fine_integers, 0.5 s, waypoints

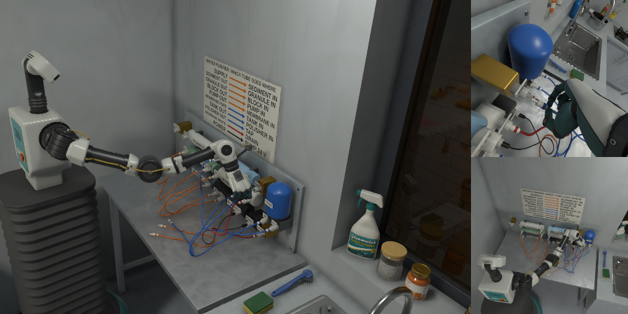R 578 -585 1058, 23 19 -95, -8 -97 -21, 0, tips 17 36 108, 20 52 109, 7 45 63, -10 43 56, -22 42 51. Base. Camera -432 -1691 1970, 59 68 -44, 77 -64 5
57770,-58524,105780,-29135,1527,-3220,0,1710,3614,10774,2032,5191,10900,662,4464,6262,-972,4301,5587,-2178,4196,5099,0,0,0

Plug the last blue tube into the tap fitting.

59514,-58767,106050,-29212,1491,-3007,0,1817,4493,10298,2053,4419,10409,661,4438,6334,-981,4323,5571,-2145,4196,5099,-4,-1,0
